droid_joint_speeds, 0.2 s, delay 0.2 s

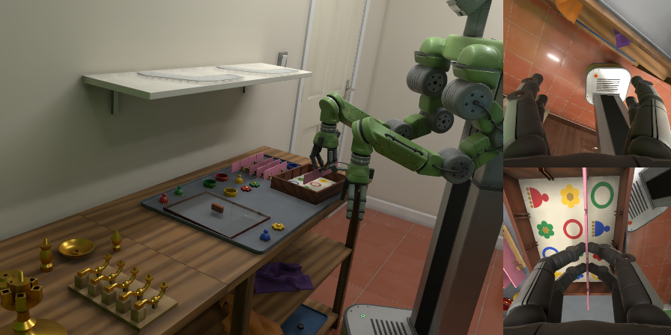R joints -17 -29 85 59 111 156 -16, 432 -100 100, -1 -4 -100, -81 58 -1, 0, tips 18 -7 146, 18 7 146, -18 7 146, -18 -7 146. L joints 4 -56 91 77 121 146 -153, 363 218 86, 0 0 -100, 0 -100 0, 126, tips 18 74 147, 18 -74 147, -18 -74 147, -18 74 147. Torso joints 703. Base. Camera 673 1606 657, 2 -94 -33, -99 -6 11

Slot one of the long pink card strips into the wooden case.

[-0.03, 0.08, -0.11, 0.02, 0.03, -0.04, 0.06, 1.00, 0.000, 0.000, 0.000, 0.000, 0.000, 0.000, 0.000, 0.000, 0.000, 0.000, -0.005, 0.006, 0.00, -0.01, 0.00, 0.01, 0.00, 0.00, 0.00, 0.00, 0.000, 0.000, 0.000, 0.000, 0.000, 0.000, 0.000, 0.000, 0.000, 0.000, 0.000, 0.000, 0.000, 0.000, 0.000, 0.00]
